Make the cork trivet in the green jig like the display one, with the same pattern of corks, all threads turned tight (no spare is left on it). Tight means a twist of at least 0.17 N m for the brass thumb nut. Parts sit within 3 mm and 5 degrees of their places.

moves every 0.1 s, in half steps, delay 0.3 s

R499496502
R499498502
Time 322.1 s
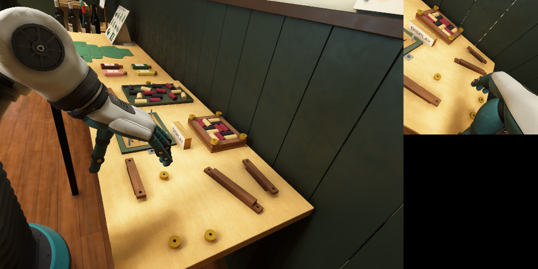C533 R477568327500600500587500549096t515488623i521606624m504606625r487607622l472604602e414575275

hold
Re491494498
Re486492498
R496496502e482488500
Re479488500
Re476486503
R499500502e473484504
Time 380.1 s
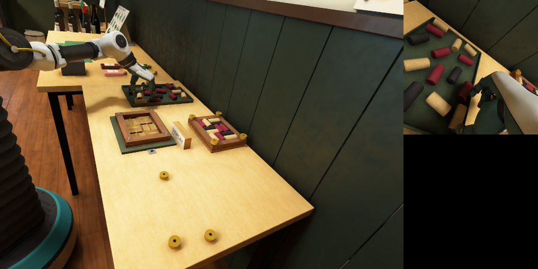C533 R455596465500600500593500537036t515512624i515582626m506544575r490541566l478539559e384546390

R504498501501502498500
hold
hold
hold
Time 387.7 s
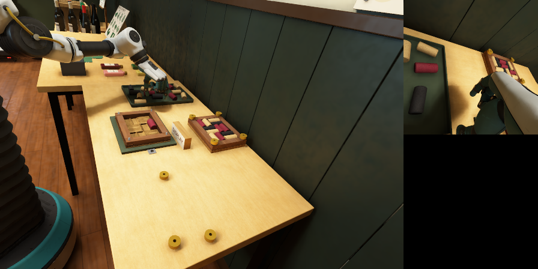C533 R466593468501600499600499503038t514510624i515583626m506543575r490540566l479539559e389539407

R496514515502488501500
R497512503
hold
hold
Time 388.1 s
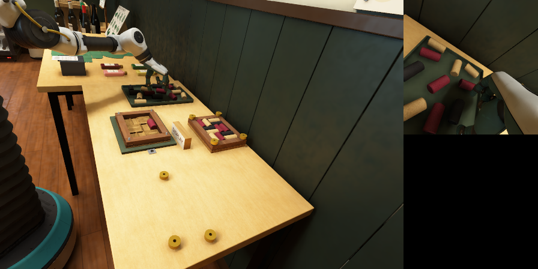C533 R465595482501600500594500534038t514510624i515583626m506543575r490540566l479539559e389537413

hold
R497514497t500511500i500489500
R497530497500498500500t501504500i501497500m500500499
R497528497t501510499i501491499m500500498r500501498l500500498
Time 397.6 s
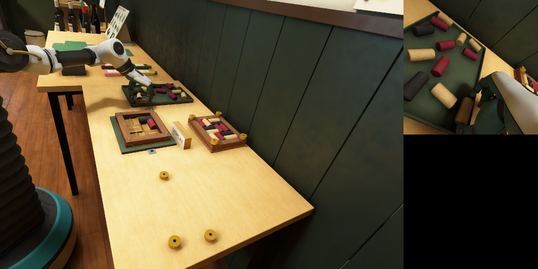C533 R451601462500600500592500539037t515511624i515582626m506543574r490540566l478539559e382548387

Rt500512499i501489499m500500497r500500498l501500498
Rt501518496i502482496r500500497
Rt501520496i502480496m500500497l501500497
Rt501520496i502479495m500500497r500500497
Rt501520496m500500497r500500497l500500498
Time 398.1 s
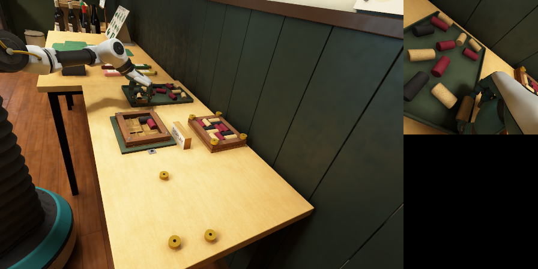C533 R451601462500600500592500539027t515518624i516576626m506544572r490540564l479539558e382548387

Rm500500497l500500498
Ri502480496m500500497r500500497l500500498
hold
R498484499m500500497r500501497l500501498
R498462499
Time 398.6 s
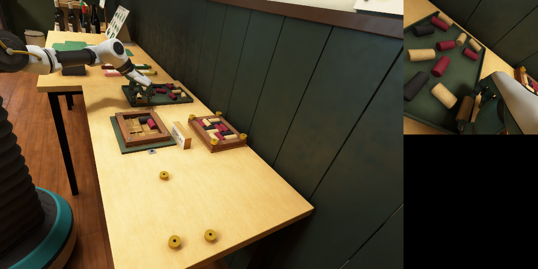C533 R451601462500600500592500539026t515518624i515575625m506544568r490540560l479539555e381548387

R501444493500498500500m500500497l500501498
R503442481501498498500t502521496m500501498r500501498
R510454451502496494500
R519474412506496487500m500501499r499501499l500501499
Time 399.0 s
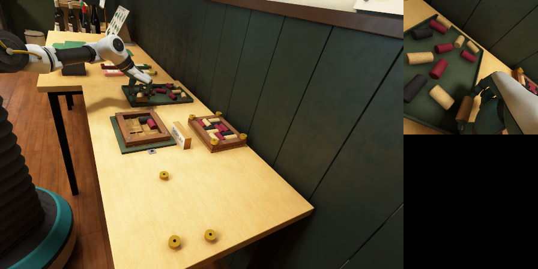C533 R452596462500600501592500540026t515518624i515575625m506544565r490541558l478540552e383547385

R527490381507494482500
R528496370510492482500
R523500389509492484500r500502499
R516508419505494488500
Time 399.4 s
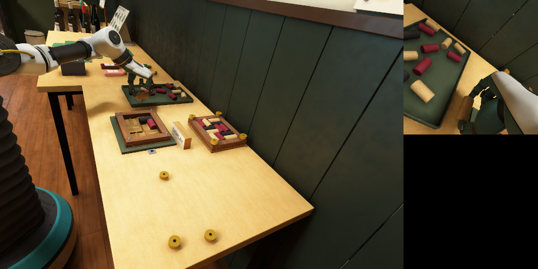C533 R456590447508600504590491542027t515518624i515576625m506545563r490542556l478541551e388544365

R507520454504498493500
R504532480
R501530496
R499516502
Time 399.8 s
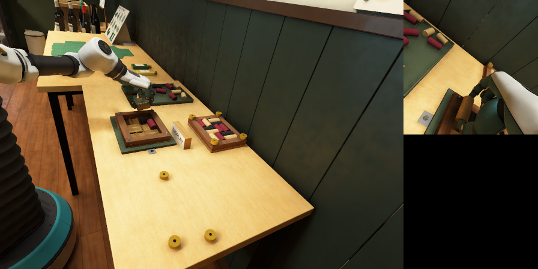C533 R460591430516598508587482545027t515519624i515576625m506545563r490543556l478542551e394535346

hold
hold
R500502500498498499500
R502506501
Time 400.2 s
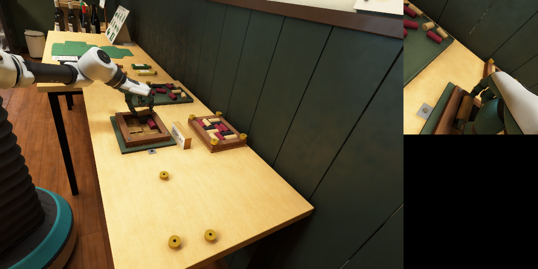C533 R460596429517598509587481545027t515519624i515576625m506545563r490543555l478542551e392535344

R502508501
R500506503500500497500
R499506502
R499508502
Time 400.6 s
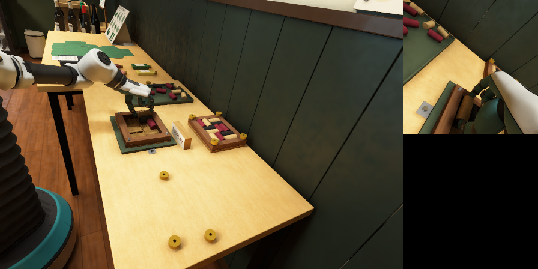C533 R460597428517598509587481546027t515519624i515576625m506545563r490543555l478542551e391536345

hold
hold
hold
hold
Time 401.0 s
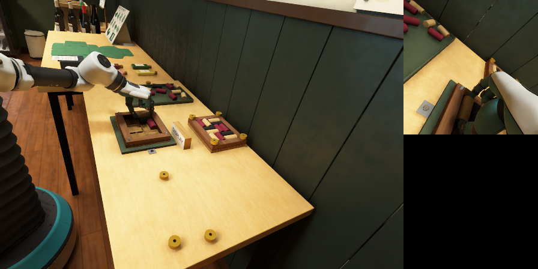C533 R461599428518598509587480546027t515519624i515576625m506545563r490543555l478542551e390537346

hold
R499500502
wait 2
Rt501515497i501485497
R499498502t500505499i500495499
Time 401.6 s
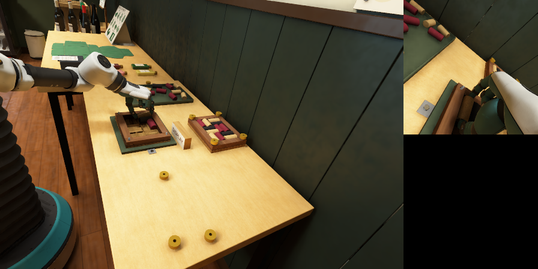C533 R461599428518598509587480546027t515519624i515576625m506545563r490543555l478542551e390537346

Rt500499500i500501500
Rt500497500i500503500
Rt500495500i500504500
Rt500492500i501507500m500499505r500498504l500498504
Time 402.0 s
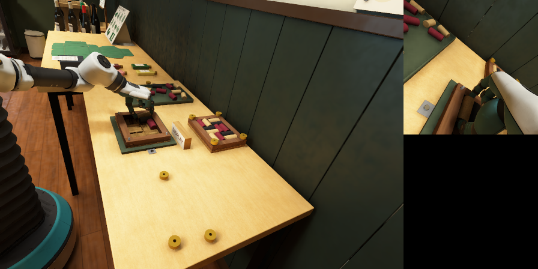C533 R461599428518598509587480546028t515518624i515577625m506545563r490543555l478542551e390537346

Rt500494500i500505500m500499506l500499503
Rt500497500i500502500m500500506r500498507l501498506
R499492502m500500506r500500504
R500470506m500500505r500500502l500500503
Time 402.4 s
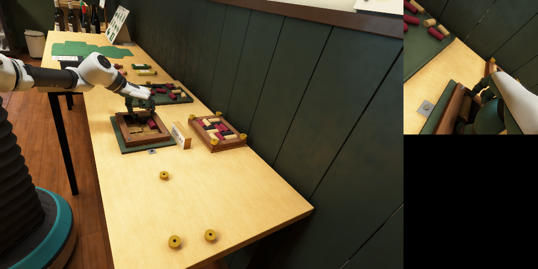C533 R461599428518598509587480546037t515512624i515583625m506544565r490542558l478540553e390537346

R505448512499502504500m500499504r500500502l500500502
R520450538497508510500m500500502r500500502
R540464567491516516500
R552482591489522522500r500500502l501500501
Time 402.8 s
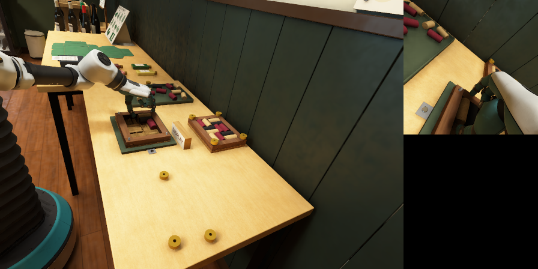C533 R461595429517598509587481545039t515510624i515583625m506544573r490541563l478540558e393535345

R555492599489522525500
R539496577492516519500r500499501
R518496538r500499501
hold
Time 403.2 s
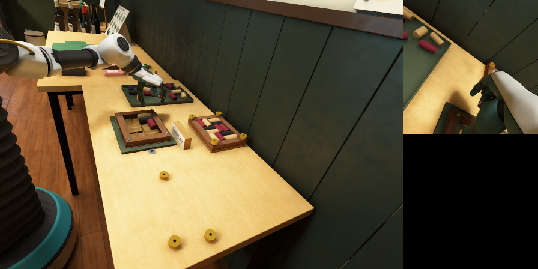C533 R470590444504600502594496535039t515510624i515583625m506544574r490541565l479539559e397540369

hold
hold
hold
hold
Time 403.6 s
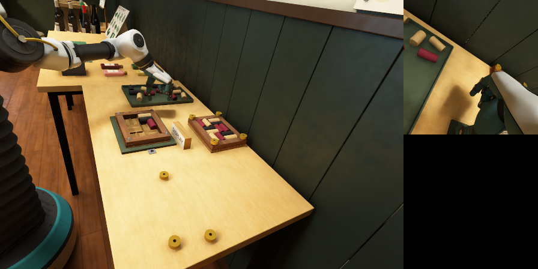C533 R472590449500600499595500532039t515510624i515583625m506544574r490540566l479539559e398540377

B503503507
R499496502 B510509523
B518517541
B522521550
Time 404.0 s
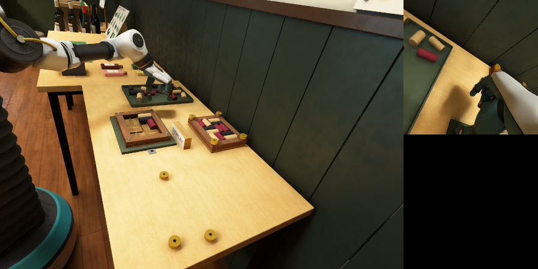C533 R472590450500600500595500532039t515510624i515583625m506544574r490540566l479539559e398540378

B522521549
B517516537
B508507517
hold
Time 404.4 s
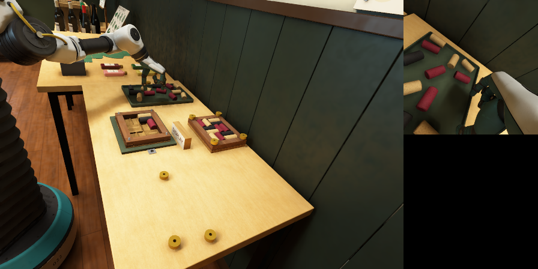C533 R458590482500600499589500545039t515510624i515583625m506544574r490540566l479539559e394540401

hold
hold
hold
hold
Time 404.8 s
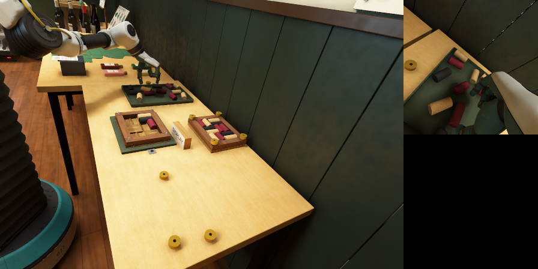C533 R455590488500600500588500547039t515510624i515583625m506544574r490540566l479539559e394540405

hold
hold
hold
hold
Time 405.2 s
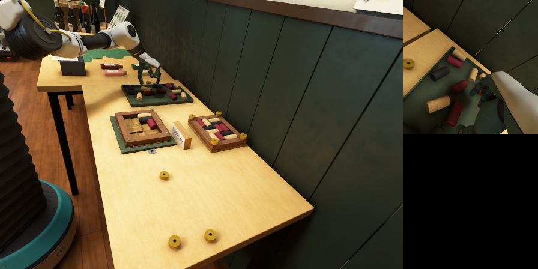C533 R455590488500600500588500547039t515510624i515583625m506544574r490540566l479539559e393540406

hold
R497504497
R497512497
R497524497
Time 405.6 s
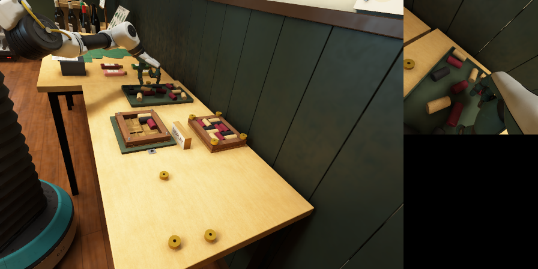C533 R455590488500600500588500547039t515510624i515583625m506544574r490540566l479539559e394540406

R498528499
R498522499
hold
hold
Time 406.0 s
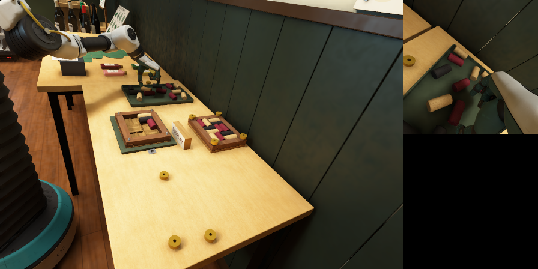C533 R455595488500600499588500547039t515510624i515583625m506544574r490540566l479539559e392541406

R497496500
hold
hold
hold
R497494500
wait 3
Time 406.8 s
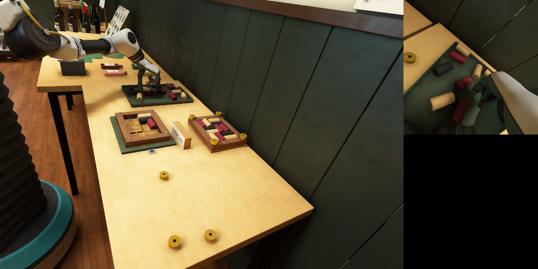C533 R455596488500600500588500547039t515510624i515583625m506544574r490540566l479539559e392541407

R498516499502502501500t500506500i500494500
R498534499t500502500i500498500
R497530500t500508500i500492500m500500499r500500499l500500499
R499512502t500504500i500495500m500500501r500501500l500500501
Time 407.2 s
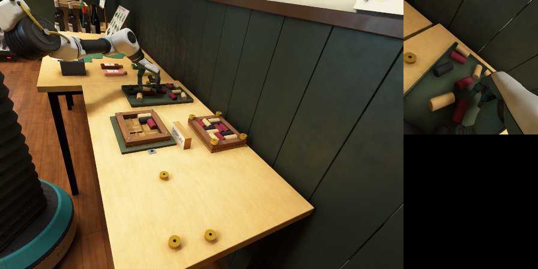C533 R455596488500600500588500547038t515510624i515583625m506544574r490540566l479539559e391541407

Ri500495500m500500501r500501500
Rl500500501
Rt500509499i501490499m500500498r500500498l500500498
R498494499t501517497i502483497m500500497r500500497
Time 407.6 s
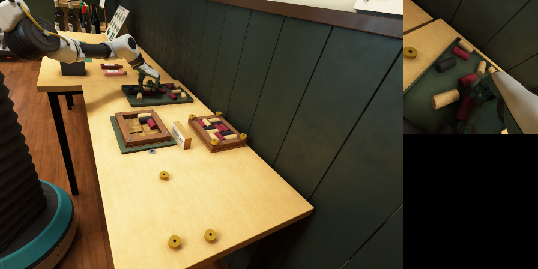C533 R455601488500600500589500546029t515516624i515577625m506544574r490540566l479539559e390542408

R498476499t501520496i502480495m500500497l501500497
R497452497500502500500t501522496i502479495m500500497r500500497l501501497
R496440489500508500500m500500497r500500497
R496444471499518502500m500500497l500500498
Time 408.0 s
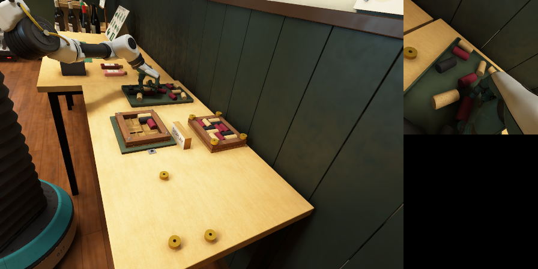C533 R455601488500600500589500546027t515517624i515575625m506544572r490541564l478539558e390542408

R494462435498542506500m500500497r500500497l500500498
R493480403496564507500
R490494382498576509500m500500497r500501497l500501498
R489498379498578509500
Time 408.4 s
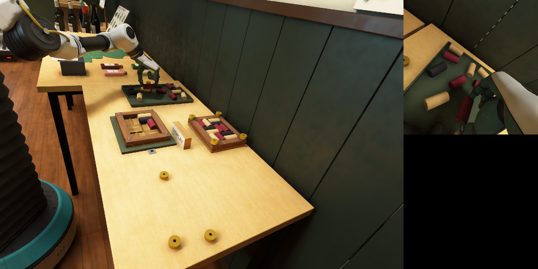C533 R454591484499600500592501539027t515517624i515574625m506544569r490541561l479540555e393541404

R490498382501576508500m500500497r500501498l500501498
R490498384501576508500
R490498390501570508500t502522495m500501498r499501498l500501498
R491496399501566508500
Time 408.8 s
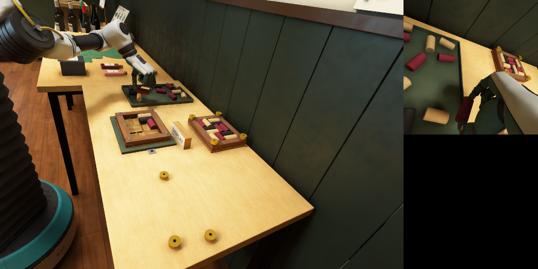C533 R452590459493600502598508483027t515517624i515574625m506544565r490542558l478541553e398536387

R492498407502562507500
R492498413503558505500
R494498417503554505500
R493496424503550505500
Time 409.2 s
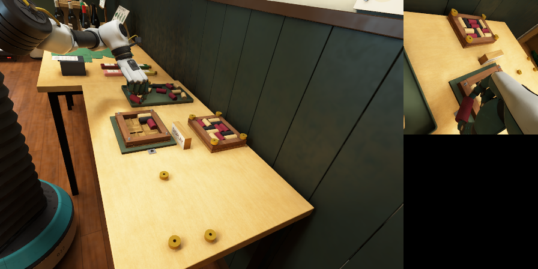C533 R451590441490599507583512446027t515518624i515575625m506545563r490542556l478542551e405528377

R494502430503546505500
R493510440503540505500
R495518462503526503500
R497524485502512501500
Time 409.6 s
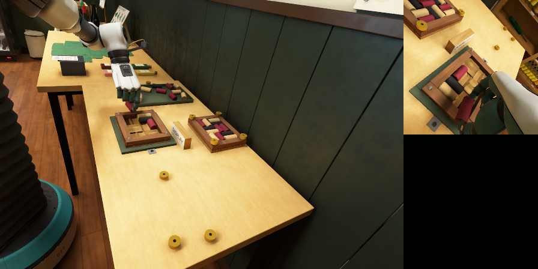C533 R450590425491599514559516421027t515518624i515575625m506545563r490542556l478542551e418506369

R495526496500504503500
R497516497499502502500
hold
hold
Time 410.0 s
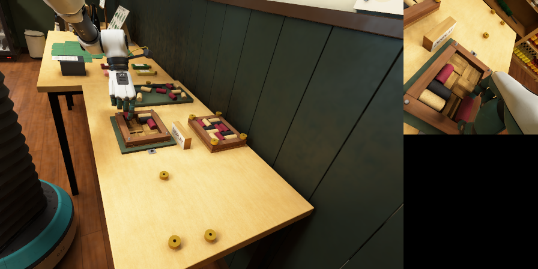C533 R449595419492598517545519413027t515518624i515575625m506545563r490542556l478542551e423495369

R497496503
hold
R499498502498498499500
R499498502497496497500
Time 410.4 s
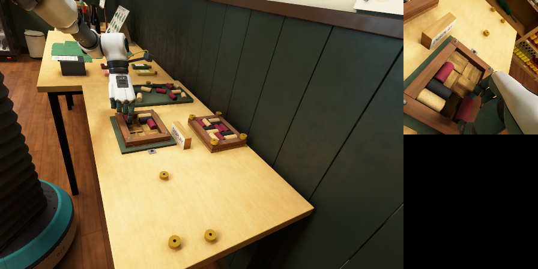C533 R449596418491598516545519413027t515518624i515575625m506545563r490542556l478542551e419503367

R499502502497496497500
R497506503
R499508502
R499508502
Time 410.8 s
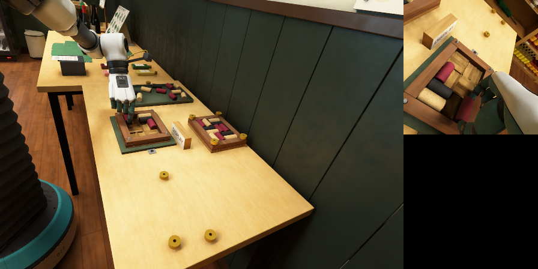C533 R449597418492599515547517413027t515518624i515575625m506545563r490542556l478542551e417506366

hold
hold
hold
Rt501519496i502481496r500501500
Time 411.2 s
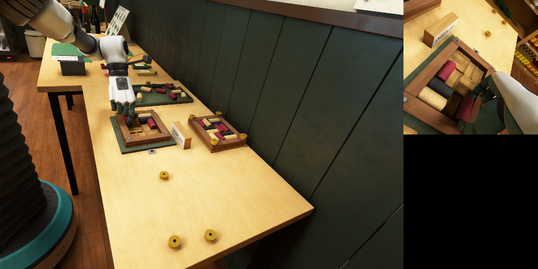C533 R449599418492599515547517413027t515518624i515575625m506545563r490542556l478542551e414510366

Rt500508499i501491499
R499496502t500499500i500501500r500499500
Rt500497500i500503500r500499500
Rt500496500i500504500
Rt500493500i500507500m500499504r500499502l500499501
Rt500495500m500500506r500499506l501498505
Rm500500506r500499505l500498504
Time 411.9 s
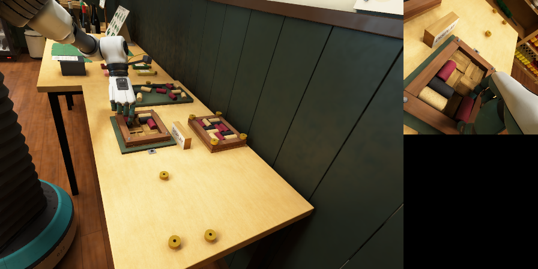C533 R449599418492599515547517413031t515515624i514577625m506545563r490542556l478542551e414510366

R499496502m500500506l501499506
R499484502m500499505r500500502
R499470504500498500500t500501500r500500502l501499504
R498466524498492499500t500501500m500500502r500500502l500500502
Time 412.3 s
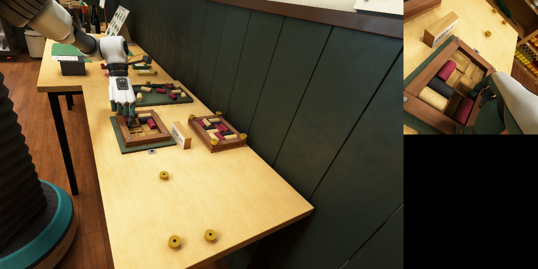C533 R449599418492599515547517413039t515510624i514583625m506544569r490541561l478540555e414510366

R497472547498486499500r500500502
R498482574497478497500r500500502l500500501
R501490592495472496500r500500502
R497496612494466495500
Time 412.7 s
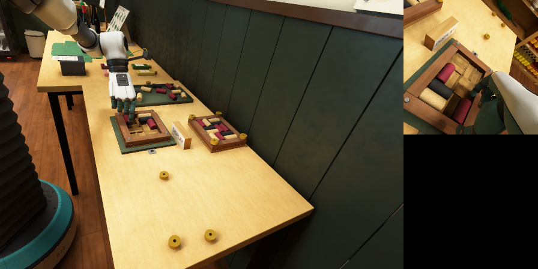C533 R449595420492599514549516414038t515510624i514584625m506543574r490541563l479539559e418504367

R495498627494462495500
R495500637492460494500
R495500640494458492500
R497498641494456492500
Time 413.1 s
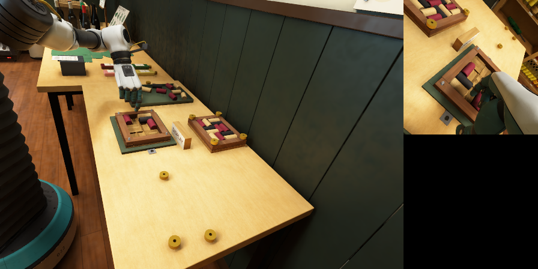C533 R449593439492599510566513426039t515510624i514584625m506544574r490541565l478539560e402533383

R497498641496454492500
R498498639496456492500
R496498638498456490500
R497498628498460490500
